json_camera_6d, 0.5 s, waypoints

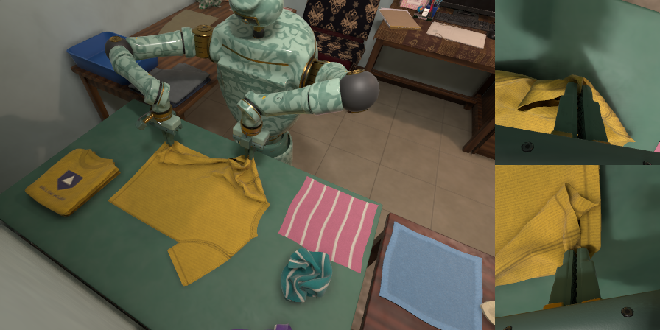R -287 -88 985, -4 64 77, -88 -39 28, 2. L 8 -35 939, -3 64 76, 89 37 -27, 4. Base. Camera 1541, 3 -64 -77
{"right": {"position": [-0.287, -0.088, 0.985], "rotation": [-0.480, 0.661, -0.577, -0.876, -0.389, 0.284], "gripper": 0.002}, "left": {"position": [0.008, -0.035, 0.939], "rotation": [0.455, -0.671, 0.585, 0.890, 0.367, -0.270], "gripper": 0.004}, "base": [0.000, 0.000, 0.000]}

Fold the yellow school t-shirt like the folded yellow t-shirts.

{"right": {"position": [-0.265, -0.110, 1.025], "rotation": [-0.481, 0.664, -0.573, -0.876, -0.389, 0.284], "gripper": 0.005}, "left": {"position": [0.014, -0.037, 0.959], "rotation": [0.483, -0.660, 0.576, 0.875, 0.388, -0.289], "gripper": 0.000}, "base": [0.000, 0.000, 0.000]}
